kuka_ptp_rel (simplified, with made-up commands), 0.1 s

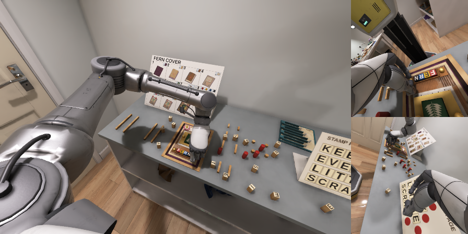R joints 33 103 -32 119 124 -52 -38, 499 -419 153, 0 0 -100, 50 87 0, 9, tips 17 33 122, 18 69 124, 7 47 80, -11 43 71. L joints 80 49 -82 112 124 -78 -95, 467 110 22, 0 -1 -100, 96 26 0, 0, tips 18 -42 123, 19 -63 124, 7 -49 68, -11 -47 60. Torso joints 653. Base. Head 26 41. Camera 130 34 539, 68 32 -66, 43 -90 0

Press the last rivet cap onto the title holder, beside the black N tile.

R: GRIP(9.4)
L: PTP_REL {A1 0.12, A2 0.13, A3 0.14, A4 0.14, A5 0.16, A6 -0.11, A7 0.10}
L: SET_thumb({thumb_x -0.1, thumb_y 1.2, thumb_z 0.0})
L: SET_index({index_x -0.1, index_y -1.5, index_z 0.2})
